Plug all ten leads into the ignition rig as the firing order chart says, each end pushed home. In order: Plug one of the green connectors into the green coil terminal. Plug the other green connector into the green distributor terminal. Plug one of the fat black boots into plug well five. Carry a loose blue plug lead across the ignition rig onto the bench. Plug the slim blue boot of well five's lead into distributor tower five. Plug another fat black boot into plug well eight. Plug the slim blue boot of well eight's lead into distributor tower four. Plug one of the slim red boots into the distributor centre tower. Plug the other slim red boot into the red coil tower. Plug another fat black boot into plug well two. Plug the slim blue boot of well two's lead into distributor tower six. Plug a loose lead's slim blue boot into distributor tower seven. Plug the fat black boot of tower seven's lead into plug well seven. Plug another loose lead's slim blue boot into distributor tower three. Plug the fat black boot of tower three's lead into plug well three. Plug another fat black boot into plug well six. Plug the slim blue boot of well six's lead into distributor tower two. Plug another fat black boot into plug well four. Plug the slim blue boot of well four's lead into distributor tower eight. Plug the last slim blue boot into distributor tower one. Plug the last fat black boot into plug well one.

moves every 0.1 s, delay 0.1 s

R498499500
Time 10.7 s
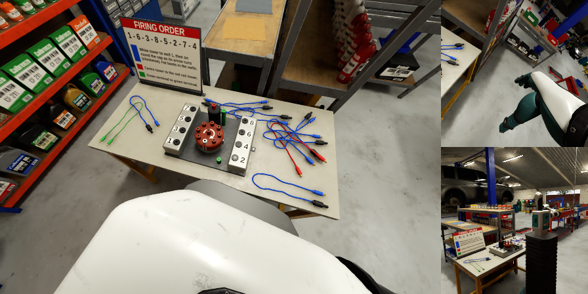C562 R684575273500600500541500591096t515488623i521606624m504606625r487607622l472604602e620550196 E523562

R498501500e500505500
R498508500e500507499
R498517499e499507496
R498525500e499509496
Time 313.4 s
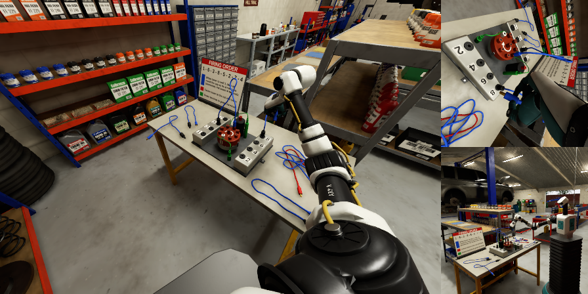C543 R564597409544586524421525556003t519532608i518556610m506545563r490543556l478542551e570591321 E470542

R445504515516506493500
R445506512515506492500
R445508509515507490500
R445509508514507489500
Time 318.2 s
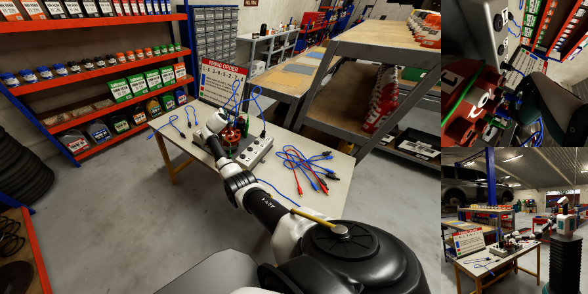C543 R517622435569546556436505576003t517533607i518558610m506545563r490543556l478542551e520607316 E470542

R500516495500490501500
R501517496499490500500t502520486i507471476
R501516496498489500500t504521485i507471477
R501512497498489499500
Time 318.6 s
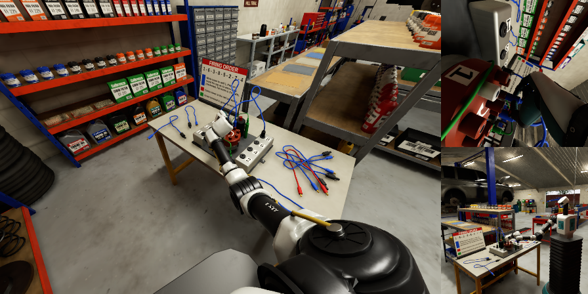C543 R517623435560545566425503566002t516534607i518558611m506545563r490543556l478542551e525611314 E470542

R501508498497493499500
R500504498496497498500
R499500499495499497500
R498497500496500496500
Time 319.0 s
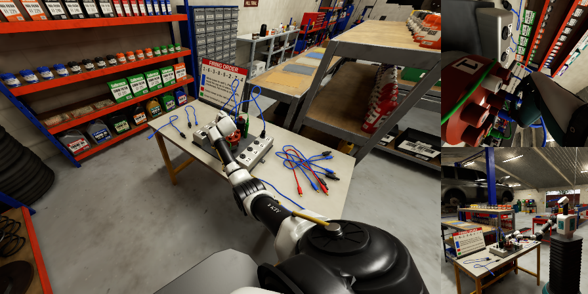C543 R517623435557546568421507561003t518533607i518558610m506545563r490543556l478542551e526611313 E470542

hold
hold
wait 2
R500495498
R501494498t501518490i505477484
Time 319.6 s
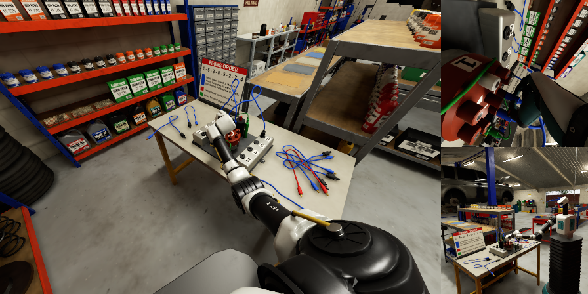C543 R517623435558546567422509561003t519533607i518558610m506545563r490543556l478542551e525611314 E470542

R501495498501500500500t500506497i502491496
R501497498t500499500i500501500
Rt499497501i499503500
Rt499495500i499505499
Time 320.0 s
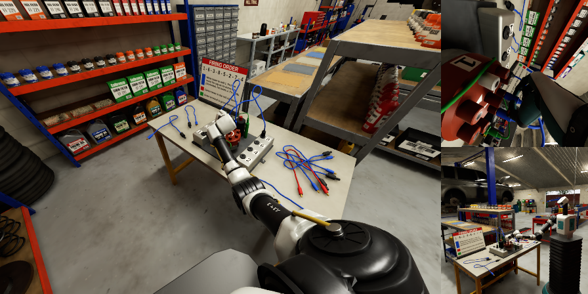C543 R517623435558546567422509562005t519532608i518559611m506545563r490543556l478542551e526611313 E470542

Rt498489499i499513497m500499505r500498504l500498503
R498497498t498491498i499512496m500498507r500499503l501497505
R494492492t499498499i500506498m500499509r500498507l501497505
R488485485i500499499m500500506r500500504l501499505
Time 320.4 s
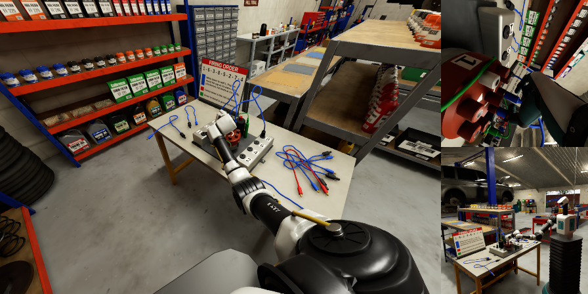C543 R517622434558546567422509562020t517522607i517571608m506543568r490542559l478540554e525611313 E470542

R482477478t500503500m500501504r500500504
R478471473i500498500r500500502l500500503
R476467471r500500502
R478468472m500500501
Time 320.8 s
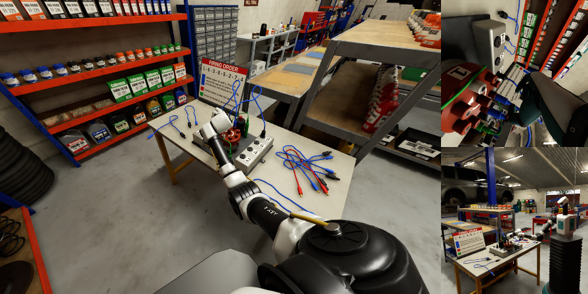C543 R509613426558546568421509561016t517525607i517569607m506544573r490541564l478539559e520614308 E470542

R483473478r500499501
R488481484r500499501
R494489492
Rr500500501
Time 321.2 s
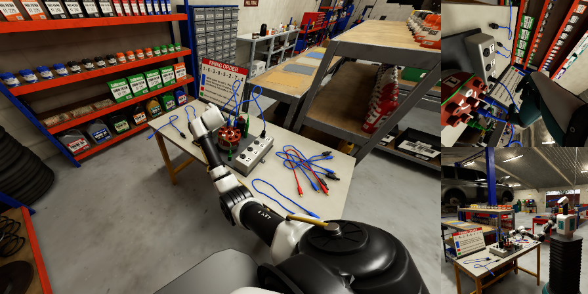C543 R503604418558546567422509561016t517525606i517569608m506543574r490540565l478539559e514614307 E470542

hold
hold
R499498498
hold
hold
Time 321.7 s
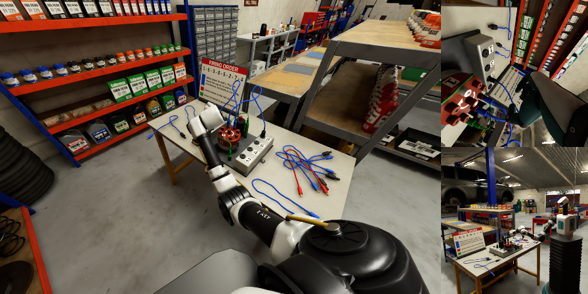C543 R503603418558546567422509562016t517525606i517569608m506543574r490540566l478539559e514614306 E470542

R498498498
hold
hold
hold
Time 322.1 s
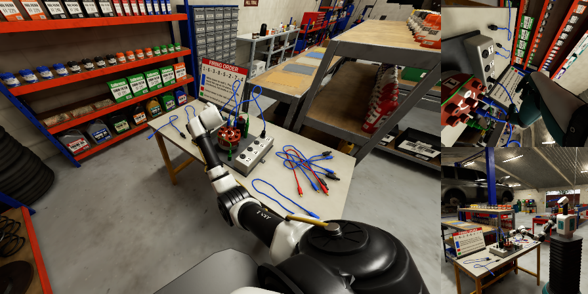C543 R502604418558546567422509562016t517525606i517569608m506543574r490540566l478539559e514614306 E470542

R505492496498499502500t500498500i500502500
R512486492495498504500
R520484487491495507500
R524488483488493509500
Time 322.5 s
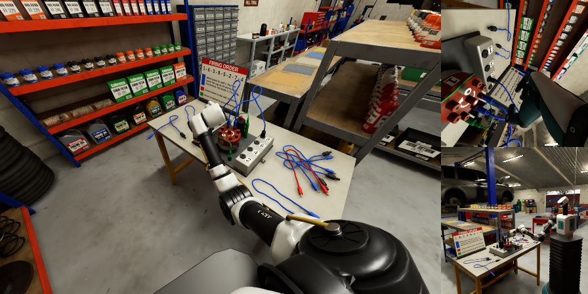C543 R505601416555551566420509560018t517524606i517570608m506543574r490540566l478539559e519614309 E470542

R527489481487492510500
R527489481487492509500
R522490483489493507500
R514492487492495505500
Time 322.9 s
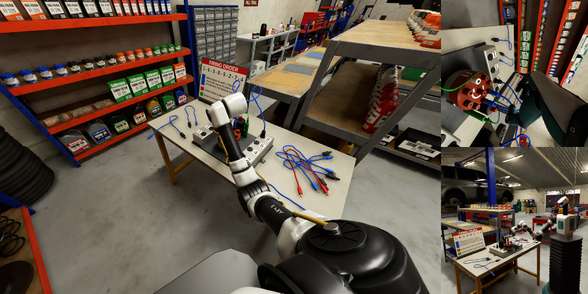C543 R515597409540568562413507549019t517523606i517571608m506543574r490540566l478539559e537612313 E470542

R506495492495498503500
hold
hold
hold
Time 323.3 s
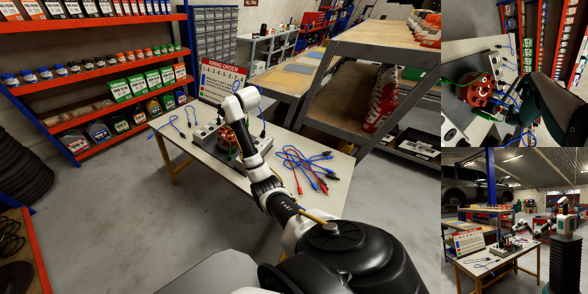C543 R517597406536573559411507546019t517523606i517571608m506543574r490540566l478539559e541611315 E470542

hold
hold
R500498499
R501498499
hold
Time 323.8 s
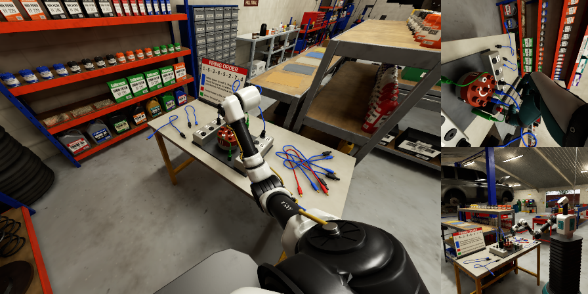C543 R518597406536573558411507546019t517523606i517571608m506543574r490540566l478539559e541611315 E470542

hold
hold
B498499495
B491496481
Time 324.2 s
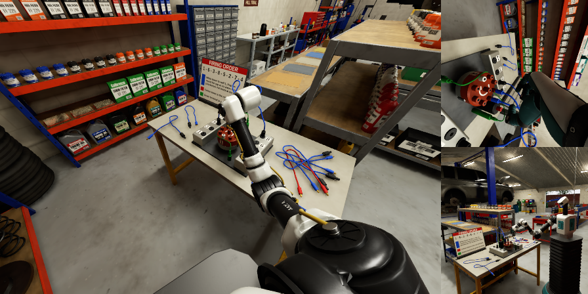C543 R518597406536573558411507546019t517523606i517571608m506543574r490540566l478539559e542611314 E470542

B483493464
B477491452
B476491450
R500498498 B480492458
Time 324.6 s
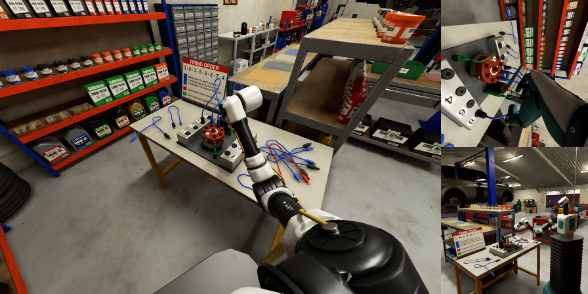C543 R519596406536573559411506546019t517523606i517571608m506543574r490540566l478539559e542611314 E470542

B489495476
hold
hold
hold
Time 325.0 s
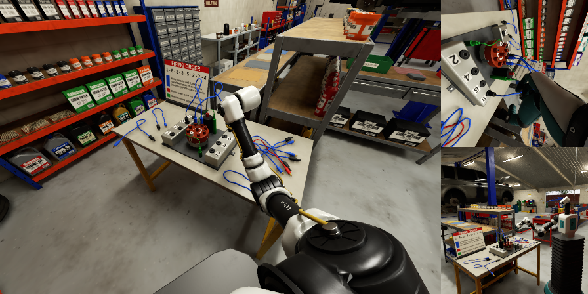C543 R517597407536573559411507546019t517523606i517571608m506543574r490540566l478539559e540611315 E470542

R502498499500500500500
hold
hold
hold
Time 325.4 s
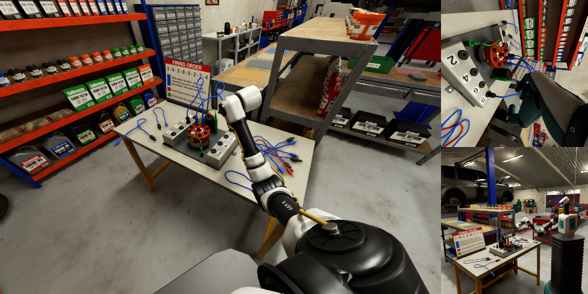C543 R518596407536573559411506546019t517523606i517571608m506543574r490540566l478539559e541611315 E470542

hold
hold
hold
R506495497497499501500
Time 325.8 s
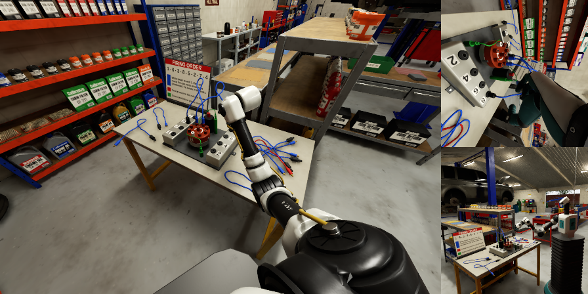C543 R518597407536573558411507546019t517523606i517571608m506543574r490540566l478539559e541611315 E470542

R513493495493497502500
R521497492489495503500
R526505488485494503500
R529511485483493503500
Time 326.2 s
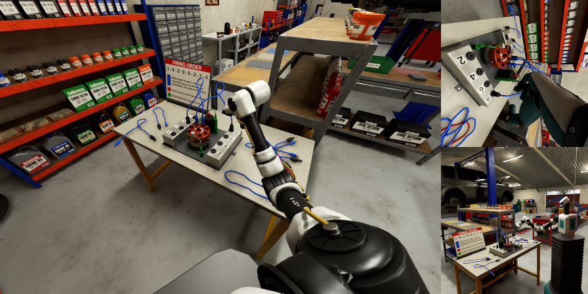C543 R525597404530582549409510539019t517523606i517571608m506543574r490540566l478539559e555605317 E470542

R530512484482493504500
R530514483482493504500
R530516482482493504500
R528519482483493504500
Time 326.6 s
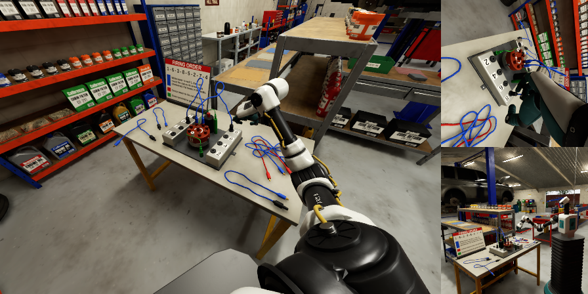C543 R537604396521593530405513527019t517523606i517571608m506543574r490540566l478539559e575595315 E470542

R528523483483494505500
R527529483483494506500
R526533483483493506500
R526537482483493506500
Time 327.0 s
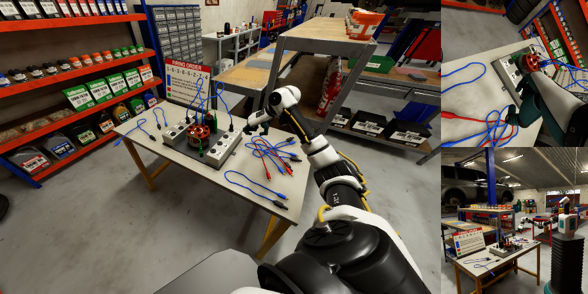C543 R547616389512599509402511515019t517523606i517571608m506543574r490540566l478539559e586589311 E470542

R526538481484494506500
R527539479484494505500
R527538478484494505500
R524540478485494505500
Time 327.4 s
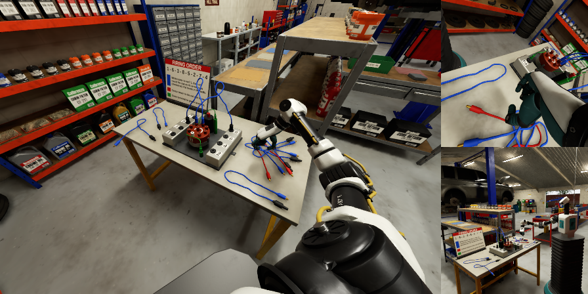C543 R558633380504599487400504505019t517523606i517571608m506543574r490540566l478539559e587590309 E470542

R519540480488495504500
R511534484492497502500
R504525490496498501500
R501513495
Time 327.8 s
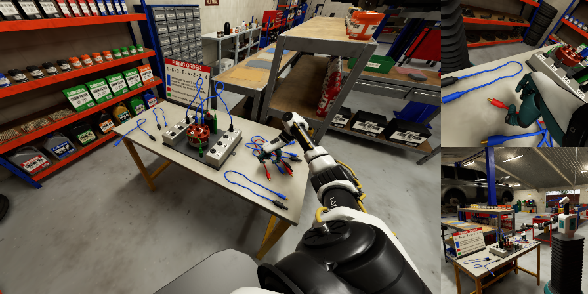C543 R563648373500597474400500499019t517523606i517571608m506543574r490540566l478539559e582595310 E470542

hold
hold
hold
R500505495
R501512492500500499500
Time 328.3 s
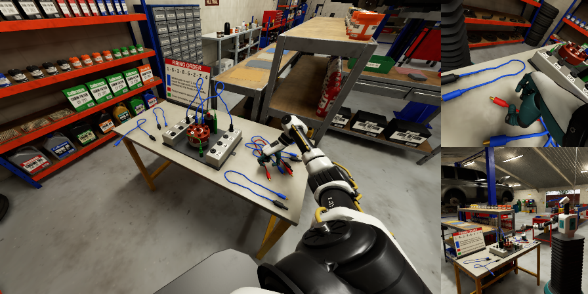C543 R564649373500597474400500499019t517523606i517571608m506543574r490540566l478539559e582595310 E470542

R502517489
R502518489
R501519489
R500519490
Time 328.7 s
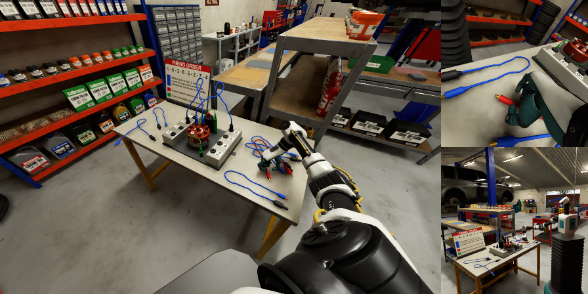C543 R564657369501597474400500499019t517523606i517571608m506543574r490540566l478539559e583598307 E470542

R500516492500500499500
R500512495
R499506497
hold
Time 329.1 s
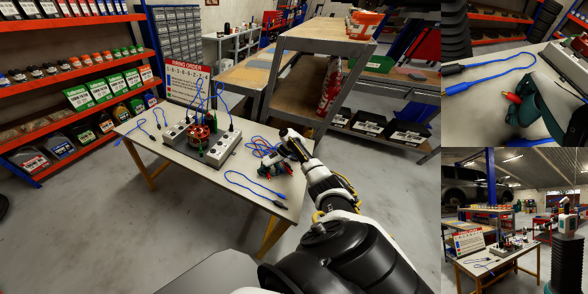C543 R565663367501597474400501499019t517523606i517571607m506543574r490540566l478539559e582600306 E470542

hold
Rt500505500i500495500
hold
hold
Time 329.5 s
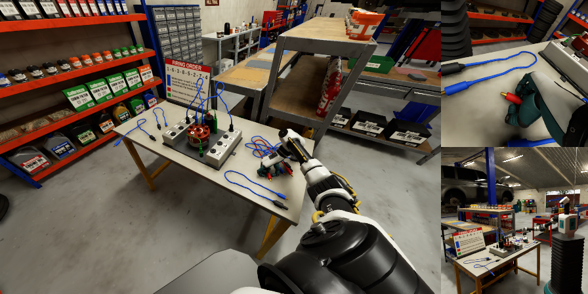C543 R565663367501597474400501499016t517525606i517568607m506543574r490540566l478539559e582600306 E470542

Ri501496500
Ri501496500
Rt500502500i501496500
Rt500503500i500496500
